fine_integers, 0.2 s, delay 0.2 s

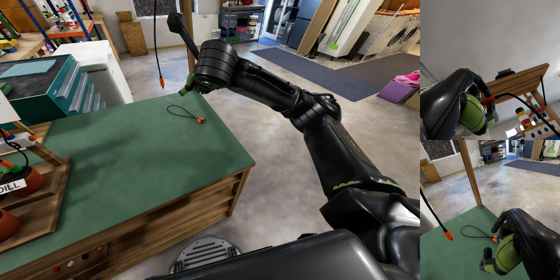R 534 -35 265, 45 54 -71, 77 -64 0, 19, tips 16 23 106, 17 71 108, 6 43 74, -10 40 66, -22 39 59. L 607 100 731, 96 -27 0, 0 0 -100, 1, tips 18 -34 106, 18 -56 108, 6 -45 62, -10 -43 56, -22 -42 51. Base. Camera 100 -16 490, 65 -14 -74, -21 -98 0
53355,-3472,26454,-23886,-11228,-9885,1902,1637,2314,10615,1682,7095,10777,629,4337,7446,-963,4009,6566,-2165,3939,5906,60688,10049,73100,-10688,14102,-14022,149,1806,-3431,10619,1848,-5647,10785,626,-4513,6250,-978,-4262,5560,-2210,-4184,5082,0,0,0

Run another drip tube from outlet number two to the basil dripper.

53352,-3468,26455,-23884,-11228,-9889,1908,1630,2298,10614,1639,7090,10766,627,4336,7475,-970,4008,6543,-2143,3954,5866,60688,10042,73105,-10687,14098,-14024,0,1865,-4123,10316,1946,-4951,10404,626,-4517,6245,-985,-4279,5532,-2179,-4185,5085,-6,16,0
